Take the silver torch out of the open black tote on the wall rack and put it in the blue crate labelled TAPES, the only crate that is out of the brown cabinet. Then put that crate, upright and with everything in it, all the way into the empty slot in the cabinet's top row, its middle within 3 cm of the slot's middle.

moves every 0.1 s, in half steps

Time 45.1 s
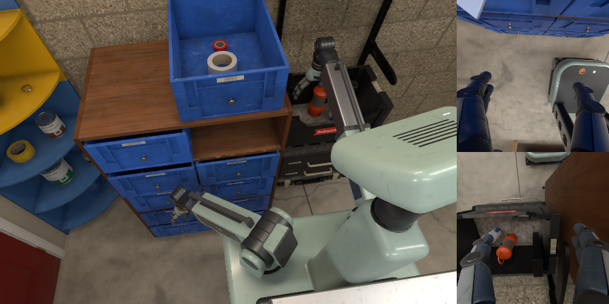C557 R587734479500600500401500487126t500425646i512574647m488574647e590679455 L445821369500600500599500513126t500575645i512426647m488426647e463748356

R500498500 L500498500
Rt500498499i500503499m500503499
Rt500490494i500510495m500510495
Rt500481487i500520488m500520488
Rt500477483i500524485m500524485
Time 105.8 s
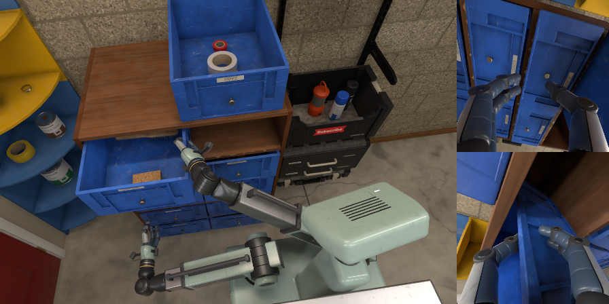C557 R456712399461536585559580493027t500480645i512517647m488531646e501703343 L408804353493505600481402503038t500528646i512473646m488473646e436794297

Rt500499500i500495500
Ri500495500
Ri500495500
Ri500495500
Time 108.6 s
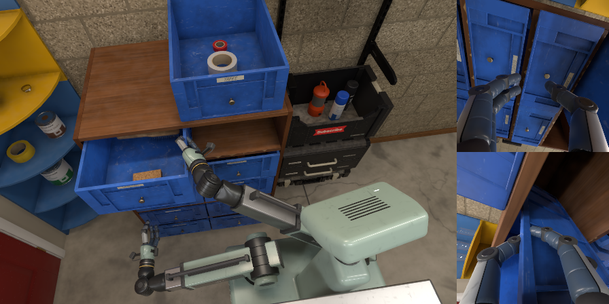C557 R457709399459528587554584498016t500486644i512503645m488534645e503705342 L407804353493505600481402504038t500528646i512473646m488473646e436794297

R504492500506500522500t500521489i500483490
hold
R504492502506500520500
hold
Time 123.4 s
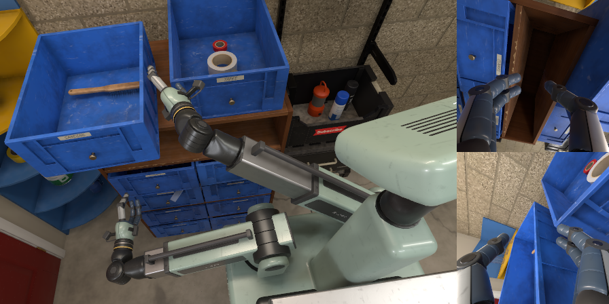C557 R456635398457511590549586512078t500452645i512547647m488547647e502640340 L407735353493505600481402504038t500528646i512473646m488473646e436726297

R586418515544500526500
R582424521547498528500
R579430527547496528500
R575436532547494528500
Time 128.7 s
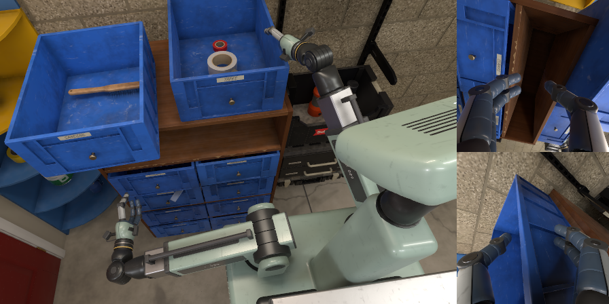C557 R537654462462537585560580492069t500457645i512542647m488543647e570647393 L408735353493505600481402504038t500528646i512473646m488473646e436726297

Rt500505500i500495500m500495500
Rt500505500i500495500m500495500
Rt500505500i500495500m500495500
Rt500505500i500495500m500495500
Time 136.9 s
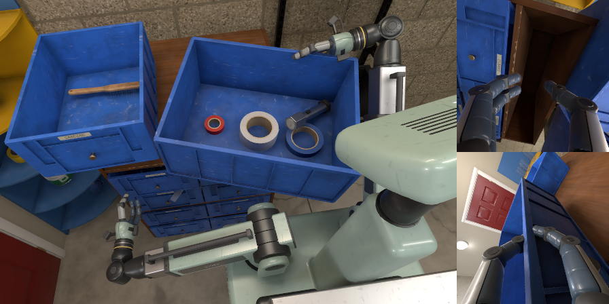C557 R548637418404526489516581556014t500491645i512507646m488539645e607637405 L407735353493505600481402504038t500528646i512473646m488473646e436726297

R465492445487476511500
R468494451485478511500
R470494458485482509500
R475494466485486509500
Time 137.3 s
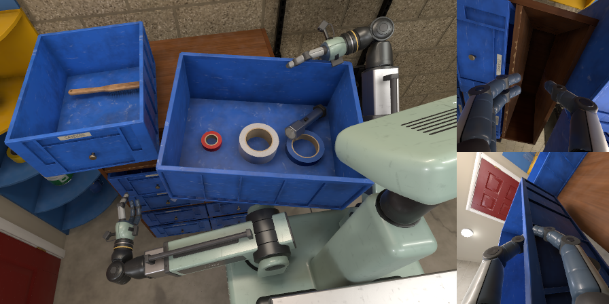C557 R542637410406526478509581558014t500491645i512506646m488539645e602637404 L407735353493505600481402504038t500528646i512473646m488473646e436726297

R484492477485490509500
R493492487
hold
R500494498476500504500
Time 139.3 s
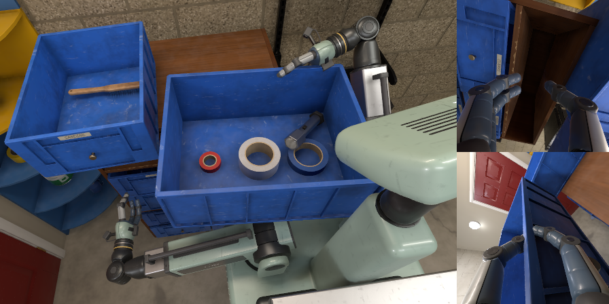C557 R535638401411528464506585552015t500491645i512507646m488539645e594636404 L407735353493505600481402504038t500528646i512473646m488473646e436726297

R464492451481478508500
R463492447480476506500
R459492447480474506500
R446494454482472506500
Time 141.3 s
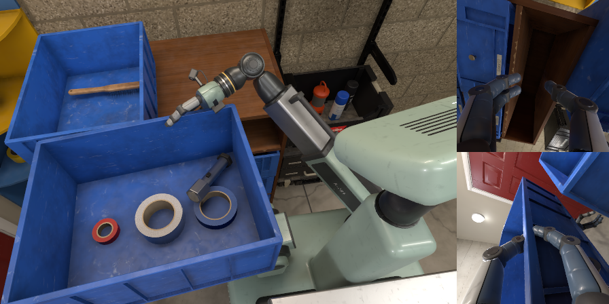C557 R462638361418524449498589546015t500491645i512507646m488539645e530637382 L407735353493505600481402504038t500528646i512473646m488473646e436726297

R453490444460518497500
R464488449462514497500
R472488452462512499500
R480486460464510501500
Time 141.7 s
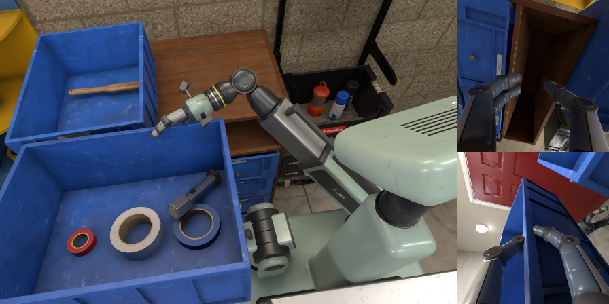C557 R455638353414522453504593538015t500491645i512507646m488540645e526638372 L407735353493505600481402504038t500528646i512473646m488473646e436726297

R485488463466508501500
R489488471468506503500
R494490476468504503500
R499490484
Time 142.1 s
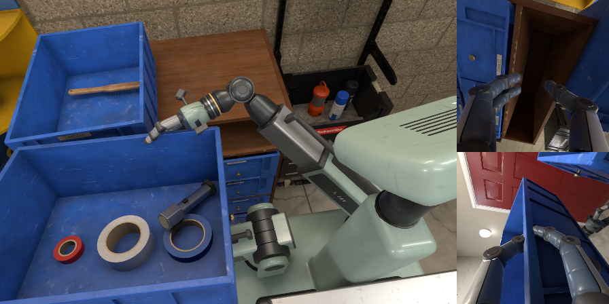C557 R453638348413520455506595532015t500491645i512507646m488540645e525639366 L407735353493505600481402504038t500528646i512473646m488473646e436726297

R501490492474502504500
R504490498476502504500
R504492500476500502500
hold
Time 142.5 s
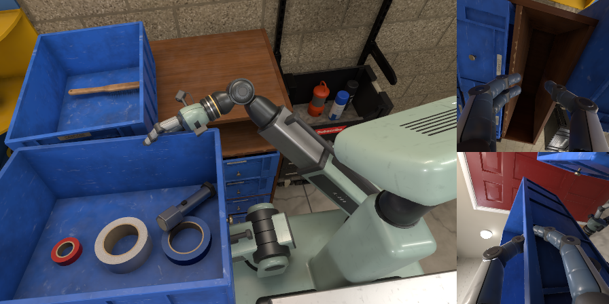C557 R452638347413521456507595531015t500491645i512507646m488540645e525639365 L407735353493505600481402504038t500528646i512473646m488473646e436726297

hold
R504490502476500504500
R504490502
hold
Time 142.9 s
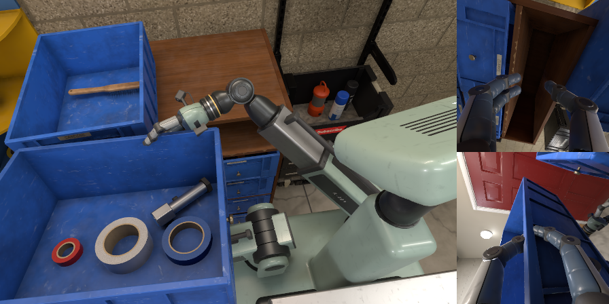C557 R452638347413521455507595530016t500491645i512507646m488540645e524639365 L407735353493505600481402504038t500528646i512473646m488473646e436726297

hold
R504496500 L502502502
R504504500 L502510502
R504516500 L502522502
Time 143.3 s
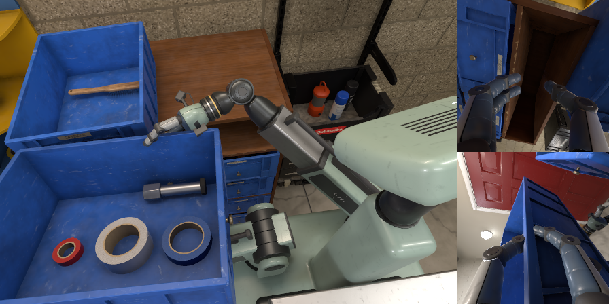C557 R452639347413521456507595530016t500491645i512507646m488540645e524640365 L407736353493505600481402504038t500528646i512473646m488473646e436726297

R504524500 L504528502
hold
hold
hold
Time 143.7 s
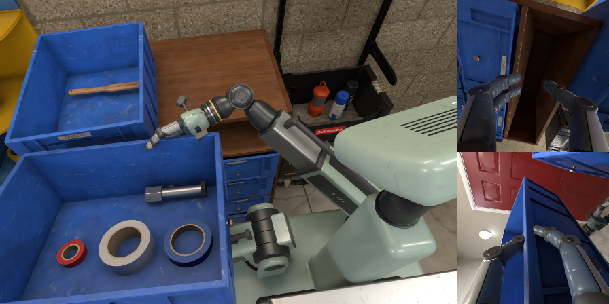C557 R452642347413521456508595530016t500491645i512507646m488540645e525643365 L407739353493505600481402504038t500528646i512473646m488473646e436729297

hold
hold
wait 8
R504502504476500506500
R506512503473500508500
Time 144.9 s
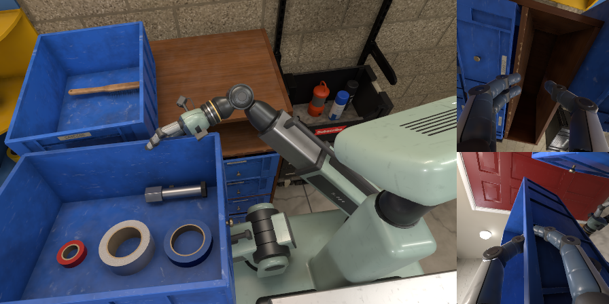C557 R452643347413520455507595529016t500491645i512507646m488540645e525643365 L407740353493505600481402504038t500528646i512473646m488473646e436729297

R506524503469500509500
R504530502467500511500
R504536500467500511500
R504536500465500511500
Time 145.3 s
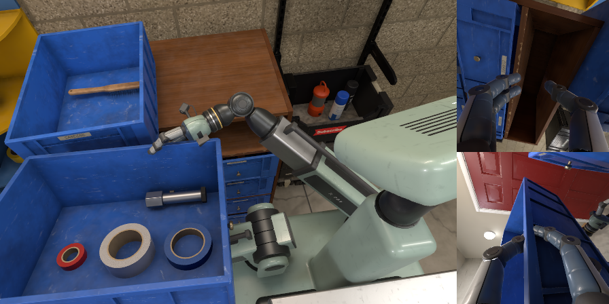C557 R452649348412516454505597524016t500491645i512507646m488540645e526650366 L407740353493505600481402504038t500528646i512473646m488473646e436729297

R504534500467500511500
R504526500467500509500
R504514500
hold
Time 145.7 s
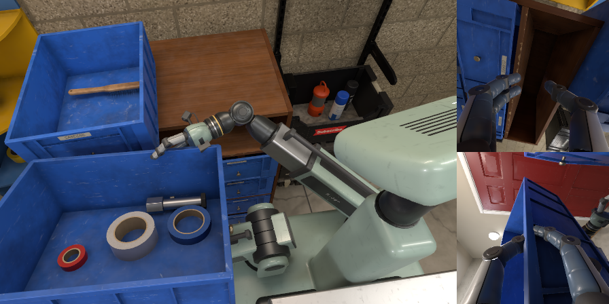C557 R452654348412512454503598518016t500491645i512507646m488541645e526658366 L407740353493505600481402504038t500528646i512473646m488473646e436729297

hold
hold
hold
hold
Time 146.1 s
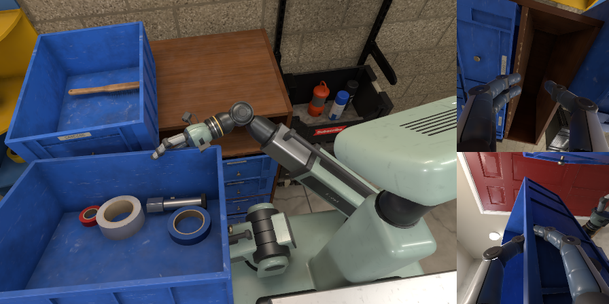C557 R452655348412512454504598518016t500491645i512508646m488541645e526658366 L407740353493505600481402504038t500528646i512473646m488473646e436729297

R504490500481500508500
R506488496
hold
hold
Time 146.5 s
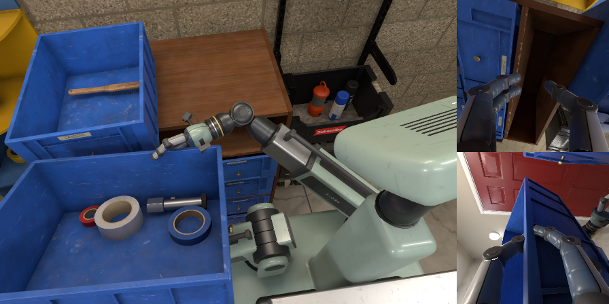C557 R453654347412512454503598518016t500491645i512508646m488541645e527658365 L407740353493505600481402504038t500528646i512473646m488473646e436729297

hold
hold
R504494500 L502502502
R504502500 L502510502
R504514500 L502520502
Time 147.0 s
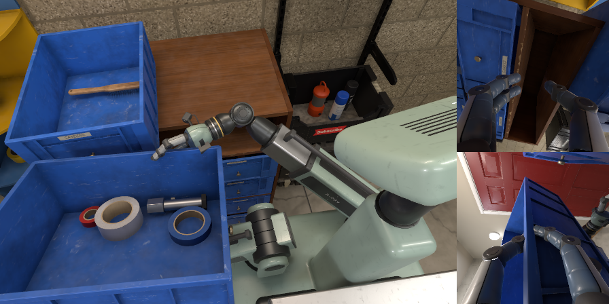C557 R453655347412511454503598518016t500491645i512508646m488541645e527659365 L407741353493505600481402504038t500528646i512473646m488473646e436730297

R502516500 L504522502
hold
hold
hold
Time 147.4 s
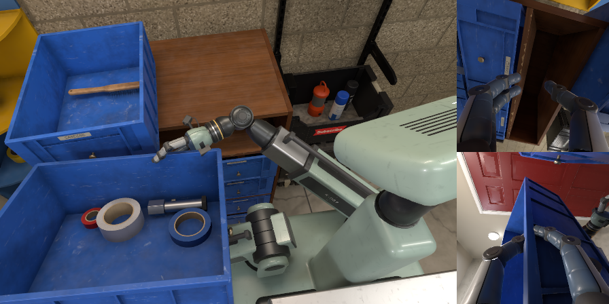C557 R452658347412511454503598518016t500491645i512508646m488541644e527661365 L408743353493505600481402504038t500528646i512473646m488473646e436732297

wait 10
R504492502
L502500502
L502504502
L502510502
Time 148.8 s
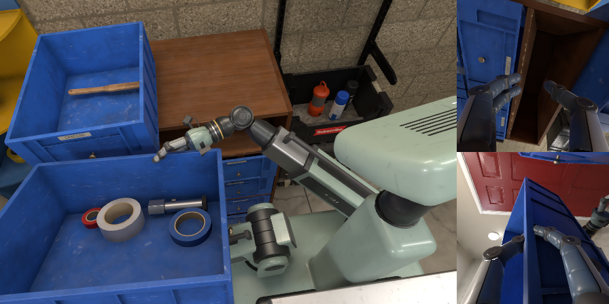C557 R452658348412511454503598518016t500491645i512508646m488541644e527662365 L407744353493505600481402504038t500528646i512473646m488473646e436733297

L504514502
L504518502
L502514502
L502508500
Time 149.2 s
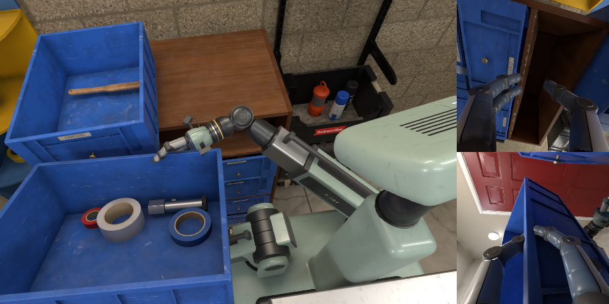C557 R452658348412511454503598518016t500491645i512508646m488541644e527662365 L408747353493505600481402504038t500528646i512473646m488473646e435735297

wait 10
R504490500
hold
hold
R504484502483500508500
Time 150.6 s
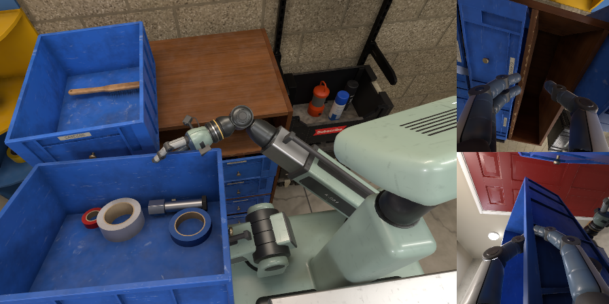C557 R452658348412511454503598518016t500491645i512508646m488541644e527662365 L408747353493505600481402504038t500528646i512473646m488473646e435735296

R504476502485500507500
R504466502489500507500
R504458502491500509500
R504450502493500509500
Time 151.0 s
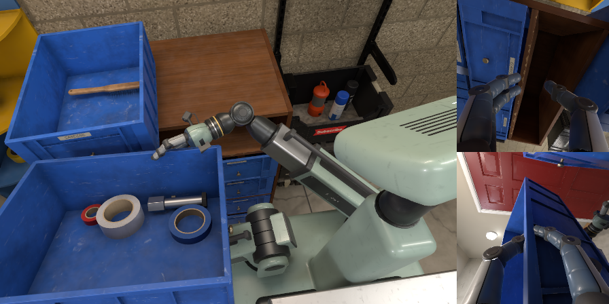C557 R453655348412513455503597522016t500491645i512508646m488541644e527658365 L408747353493505600481402504038t500528646i512473646m488473646e435735296

R504446500495500510500
R504446500495500510500
R504448498495500510500
R504454500493500509500
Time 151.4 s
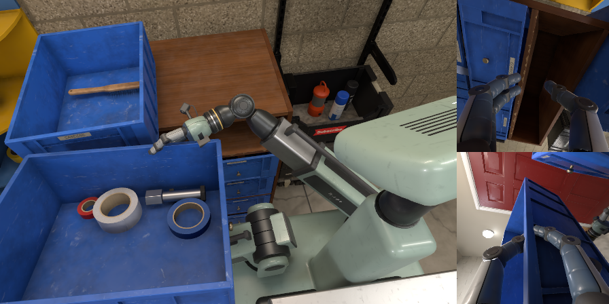C557 R453648348412515456501595530016t500491645i512508646m488541644e526651365 L408747353493505600481402504038t500528646i512473646m488473646e435735296

R504460500491500509500
R504470500
hold
hold
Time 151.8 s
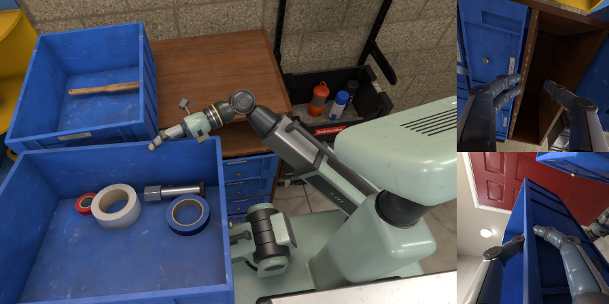C557 R453645348412516456501594533016t500491645i512508646m488541645e526648365 L408747353493505600481402504038t500528646i512473646m488473646e435735296

hold
hold
R504492500 L502500502
R504500500 L502506502
R504510500 L502516502
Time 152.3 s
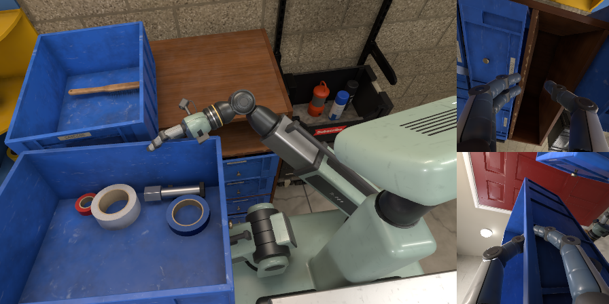C557 R453645348412516456501594533016t500491645i512508646m488541645e526648365 L407748353493505600481402504038t500528646i512473646m488473646e435736296

R504518500 L502524502
hold
hold
hold
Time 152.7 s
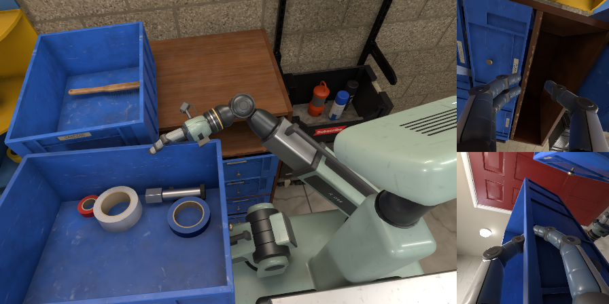C557 R453648348412516456501594533016t500491645i512508646m488541645e526651365 L407751353493505600481402504038t500528646i512473646m488473646e435739296

hold
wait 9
R504490502 L494480501508496501500
L486462501514492503500
R504488502 L478444500524486504500
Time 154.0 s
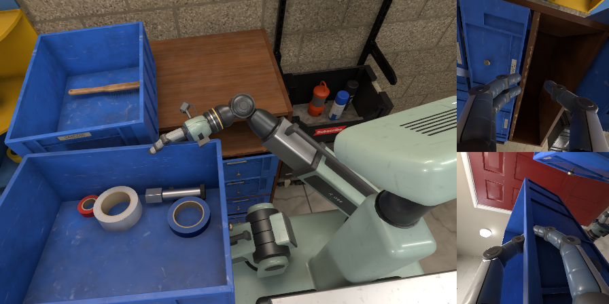C557 R453648348412516456501594533016t500491645i512508646m488541645e526651365 L407750353492503600481402502038t500528646i512473646m488473646e435738296

R504484502 L474428496531484505500
R504482502 L469416491537480505500
R504482500 L464408483541478507500
R504482500 L464404477545478506500
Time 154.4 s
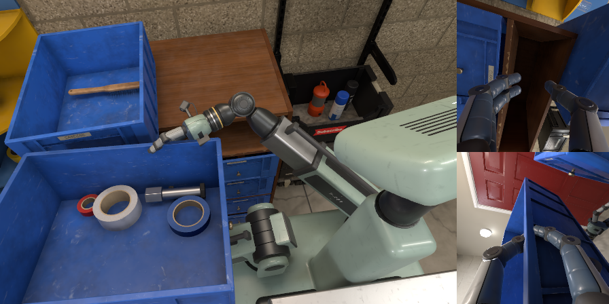C557 R453647348412516456501594533016t500491645i512508646m488541645e526650365 L401737352482484597485403481038t500528646i512473646m488473646e436737297

R504482500 L463402471547478506500
R504482500 L467404463547478504500
R504482500 L468406457547476504500
R504482500 L472408450547476504500
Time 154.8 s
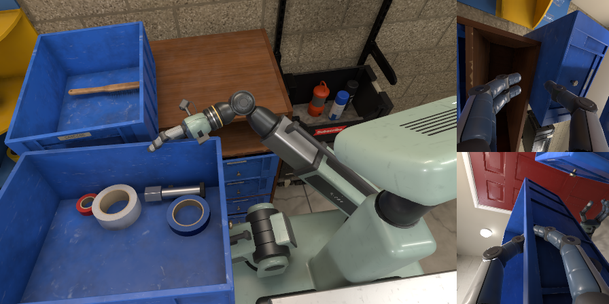C557 R453646348412516456501594533016t500491645i512508646m488541645e526648365 L395721346472461588492410457038t500528646i512473646m488473646e436736297

R504482500 L473412446547478504500
L477416440549478504500
R504486500 L478420434549478504500
L482426431548480502500
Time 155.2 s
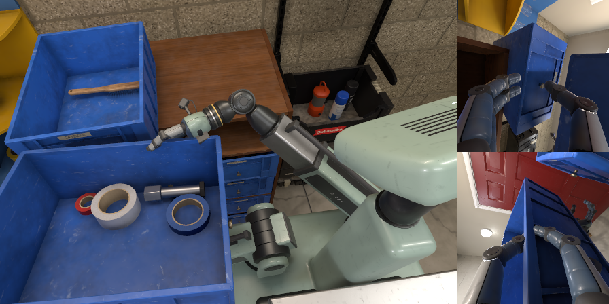C557 R453645348412516456501594533016t500491645i512508646m488541645e526648365 L390708337464440571500424435038t500528646i512473646m488473646e436736297

L484430431544480502500
L487432445536484501500
L491434463528488502500
L493438485
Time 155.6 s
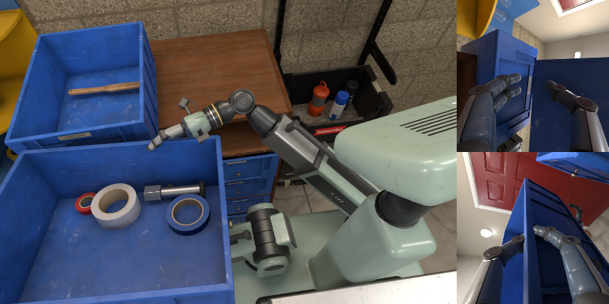C557 R453644348412516456501594533016t500491645i512508646m488541645e526647365 L388697327458426554507439421038t500528646i512473646m488473646e437734298

L494444501
L493454511
L491462515
L489468515
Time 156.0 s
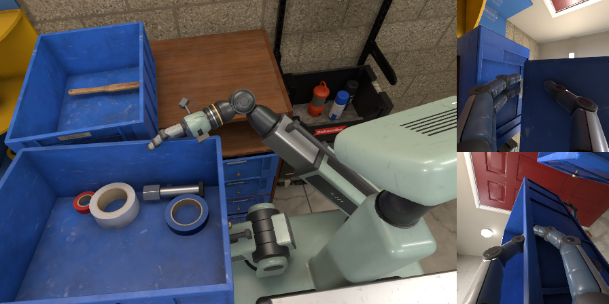C557 R453644348411515457500594533016t500491645i512507646m488541645e526648365 L386690327458424550508442419037t500527645i512473646m488473646e436729300

L489470515t500501500
L489472515
L491474515t500502500
Lt500503501
